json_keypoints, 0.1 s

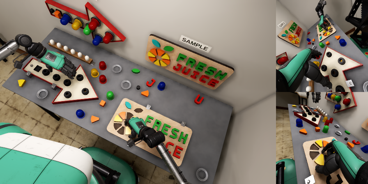R 343 -72 27, -23 26 -94, 71 71 2, 34, tips 14 13 124, 14 80 125, 7 44 65, -10 42 58, -22 41 52. L 423 346 146, 1 -1 -100, -17 99 -1, 96, tips 15 12 123, 21 -106 124, 4 -106 125, -13 -107 122, -28 -104 102. Base. Camera 158 -150 960, 39 12 -91, 43 -90 7
{"right": {"points": [370.3, -103.0, 139.9, 323.6, -90.5, 26.8, 361.5, -52.5, 28.1], "thumb": [14.5, 13.4, 124.2], "index": [14.4, 80.2, 125.3], "middle": [6.6, 44.1, 65.0], "ring": [-9.8, 41.9, 57.9], "little": [-21.8, 41.3, 52.3]}, "left": {"points": [421.8, 347.3, 266.4, 413.5, 403.4, 145.8, 433.4, 289.1, 147.1], "thumb": [15.1, 12.0, 123.1], "index": [21.1, -105.7, 124.2], "middle": [4.0, -106.2, 125.3], "ring": [-12.5, -106.9, 121.6], "little": [-28.1, -104.4, 102.2]}, "base": [0.0, 0.0, 0.000]}

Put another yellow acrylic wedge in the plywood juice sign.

{"right": {"points": [370.7, -103.3, 154.8, 319.5, -95.4, 41.5, 366.7, -48.0, 43.2], "thumb": [14.5, 4.6, 124.3], "index": [14.4, 87.9, 125.2], "middle": [6.6, 44.2, 71.0], "ring": [-9.9, 40.6, 63.7], "little": [-20.7, 39.4, 57.6]}, "base": [-0.1, 0.1, 0.000]}
